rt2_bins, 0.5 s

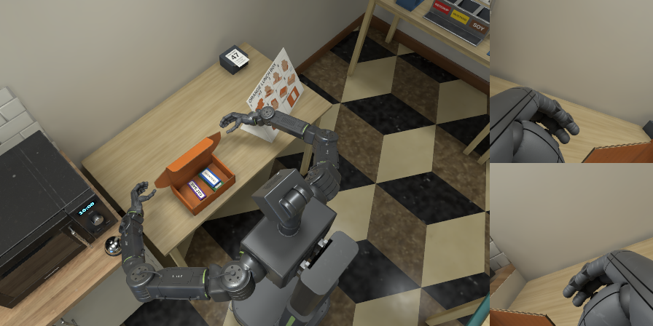R 612 -284 985, 16 94 -31, 99 -16 0, 34, tips 12 16 105, 18 64 105, 3 63 105, -11 62 102, -23 64 92. L 643 138 985, 2 -95 -31, -100 -2 0, 36, tips 13 -15 104, 18 -63 105, 3 -63 105, -11 -62 102, -23 -64 91. Base. Camera -134 371 2437, 34 -35 -87, -74 -67 -2

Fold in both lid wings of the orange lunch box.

0 132 158 118 128 129 116 171 128 130 128 128 126 128 128 126 128 129 126 128 128 126 128 130 99 119 128 128 137 169 128 124 128 128 130 128 128 130 128 128 130 128 128 130 128 128 128 128
